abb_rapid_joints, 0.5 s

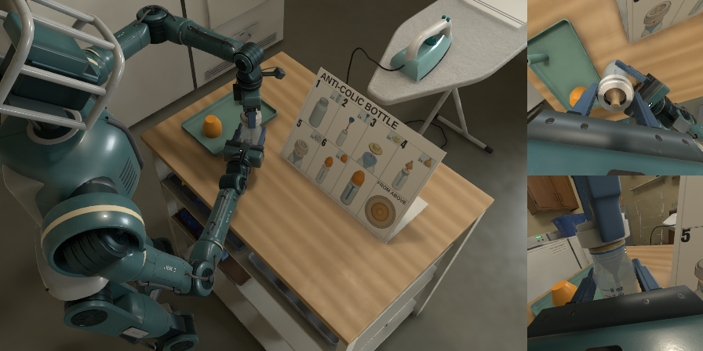R joints 27 1 -60 75 -2 1 -154, 490 201 94, 55 83 0, 83 -55 0, 60. L joints 83 42 -84 96 85 -93 41, 485 193 164, 0 1 -100, -22 -97 -1, 59. Torso joints 435. Base. Camera 189 -755 1185, 20 57 -80, 94 -34 0
T_ROB_R: MoveAbsJ [27.3,0.8,-59.7,74.8,-2.3,1.1,-153.8], vmax, fine, tool0;
T_ROB_R: g_MoveTo 60.3;
T_ROB_L: MoveAbsJ [83.1,42.1,-83.7,96.2,85.0,-92.6,40.9], vmax, fine, tool0;
T_ROB_L: g_MoveTo 59.1;
Set_torso [434.7];
Set_base [0.0,0.0,0.0];

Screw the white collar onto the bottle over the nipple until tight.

T_ROB_R: MoveAbsJ [27.3,0.8,-59.6,74.7,-2.4,1.3,-153.9], vmax, fine, tool0;
T_ROB_R: g_MoveTo 50.1;
T_ROB_L: MoveAbsJ [82.6,42.1,-85.2,96.4,84.5,-90.9,41.1], vmax, fine, tool0;
T_ROB_L: g_MoveTo 45.8;
Set_torso [435.6];
Set_base [-0.1,-0.1,0.0];
